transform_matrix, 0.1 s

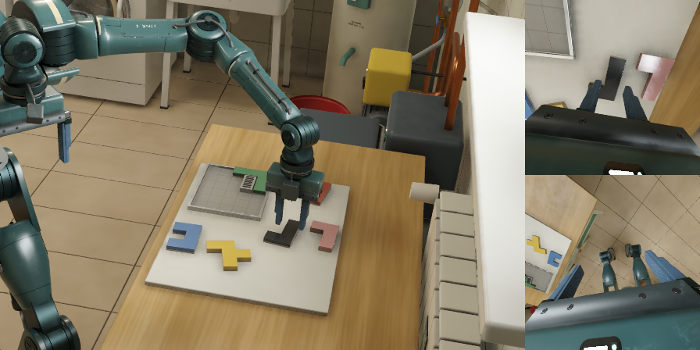R 416 12 338, 0 0 -100, 0 -100 0, 110. L 448 562 53, 0 0 -100, 81 58 0, 40. Base. Camera 1586 -460 1083, -66 54 -52, 60 80 8
right matrix: 1.000 0.000 0.000 0.416 0.000 -1.000 0.001 0.012 0.000 -0.001 -1.000 0.338; gripper: 0.110
left matrix: -0.583 0.812 0.004 0.448 0.812 0.583 0.001 0.562 -0.002 0.004 -1.000 0.053; gripper: 0.040
base: 0.000 0.000 0.000

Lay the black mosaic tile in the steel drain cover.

right matrix: 1.000 0.000 0.000 0.416 0.000 -1.000 0.001 0.012 0.000 -0.001 -1.000 0.337
left matrix: -0.583 0.812 0.004 0.448 0.812 0.583 0.001 0.562 -0.002 0.004 -1.000 0.037
